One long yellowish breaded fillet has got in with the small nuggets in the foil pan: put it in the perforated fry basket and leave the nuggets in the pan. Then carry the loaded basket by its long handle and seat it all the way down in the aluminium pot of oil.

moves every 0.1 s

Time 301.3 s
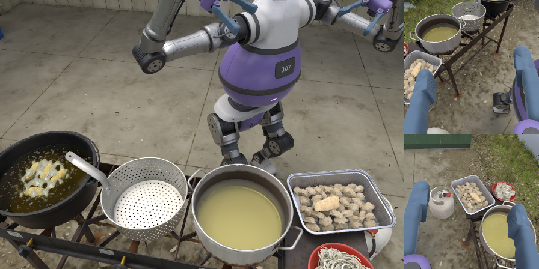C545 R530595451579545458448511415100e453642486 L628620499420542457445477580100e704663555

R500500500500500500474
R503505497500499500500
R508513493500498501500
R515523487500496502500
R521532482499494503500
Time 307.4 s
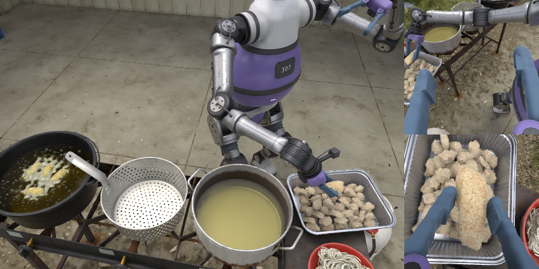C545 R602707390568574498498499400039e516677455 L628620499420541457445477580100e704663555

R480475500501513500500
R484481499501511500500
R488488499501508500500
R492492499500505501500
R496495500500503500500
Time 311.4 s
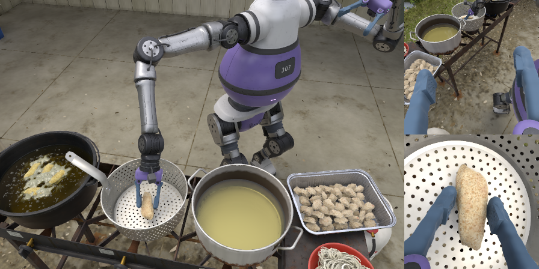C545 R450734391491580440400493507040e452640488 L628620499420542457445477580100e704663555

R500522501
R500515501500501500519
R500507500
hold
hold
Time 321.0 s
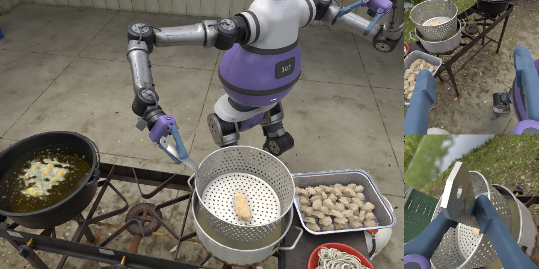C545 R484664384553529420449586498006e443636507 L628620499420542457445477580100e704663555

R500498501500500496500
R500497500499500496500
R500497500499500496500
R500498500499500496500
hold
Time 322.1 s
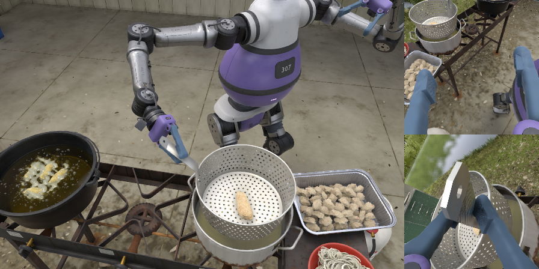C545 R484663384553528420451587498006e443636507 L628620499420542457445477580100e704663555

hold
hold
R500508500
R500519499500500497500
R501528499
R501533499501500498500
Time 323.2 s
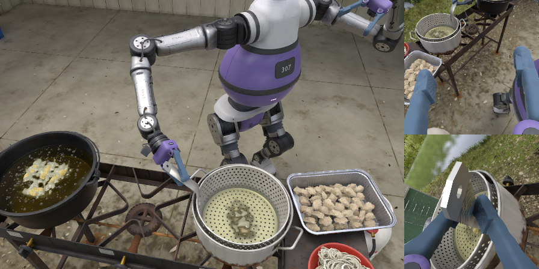C545 R484689383553528420451587499006e445646502 L628620499420542457445477580100e704663555

R500514501
R501510501
R500508501
R500503501
hold
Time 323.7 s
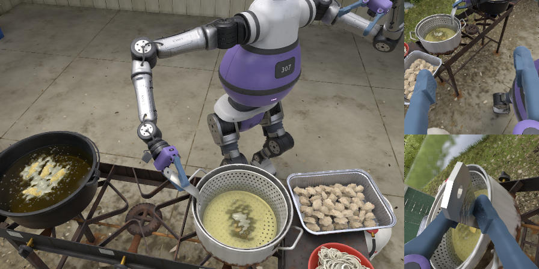C545 R484695383553528420452587499006e445648501 L628620499420542457445477580100e704663555

hold
hold
R500499501501500500540
R499498502501500500540
R494495509500500499540
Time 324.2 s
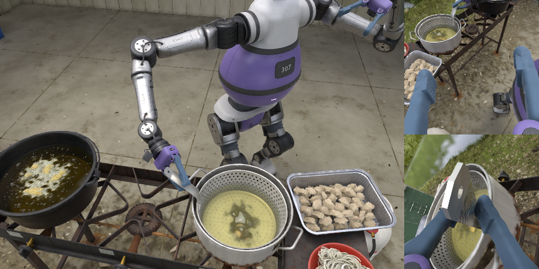C545 R484695384553530420451587500020e445647501 L628620499420542457445477580100e704663555

R488491517500500499540
R481485528500500500540
R476478535500500500540
R475471537500499500540e491488543
R477468534500499500538e494485541
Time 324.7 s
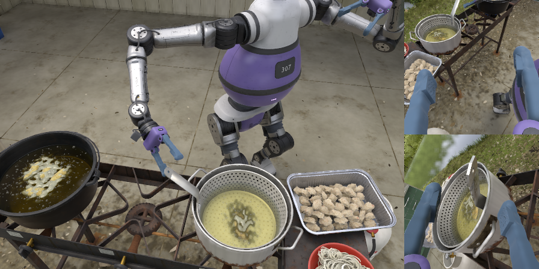C545 R474685399553529420451587500085e440643519 L628620499420542457445477580100e704663555

R480470529e497483534
R484475524e500482526
R489482516
R493487510
R496493505
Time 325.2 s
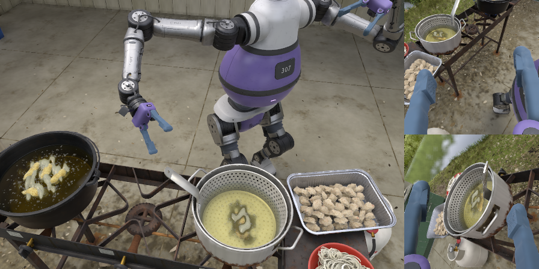C545 R466673411553530420451587500100e440635532 L628620499420542457445477580100e704663554

hold
R500500500
hold
hold
hold
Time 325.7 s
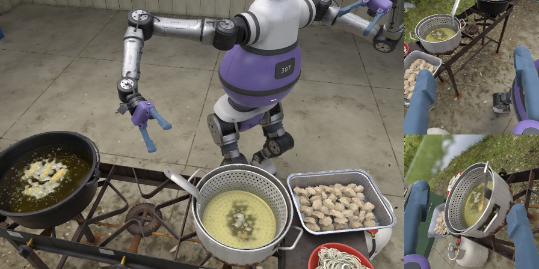C545 R466672412553529421451587499100e440635533 L628620499420542457445477580100e704664554

R500501499
R499502499
hold
R500501500
hold
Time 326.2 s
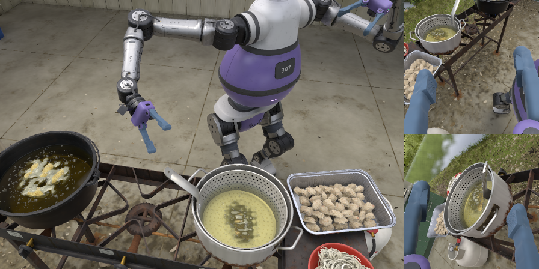C545 R465673411553529421451587499100e440635532 L628620499420542457445477580100e704664554

hold
hold
hold
hold
hold
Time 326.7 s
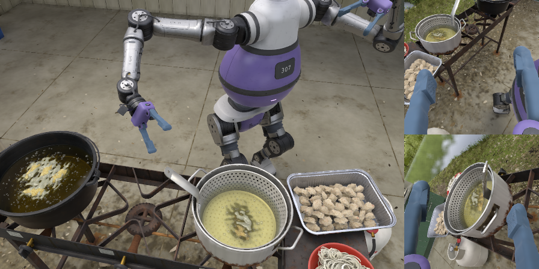C545 R465673411553529421451587499100e440635532 L628620499420542457445477580100e704664554

hold
hold
hold
hold
hold
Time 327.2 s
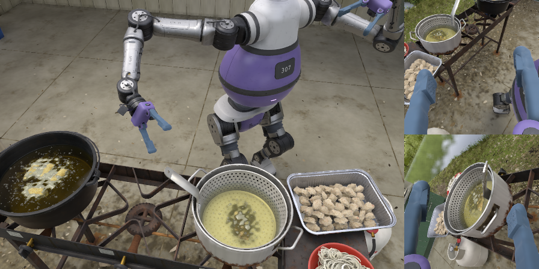C545 R465673411553529421451587499100e440635532 L628620499420542457445477580100e704664554

hold
hold
hold
hold
hold
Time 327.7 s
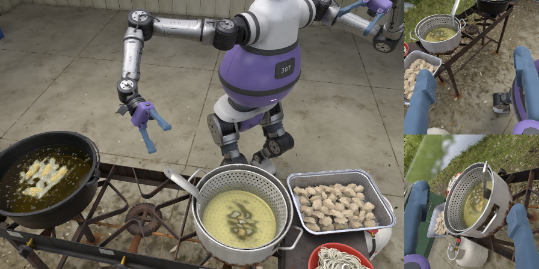C545 R465673411553529421451587499100e440635532 L628620499420542457445477580100e704664554

done
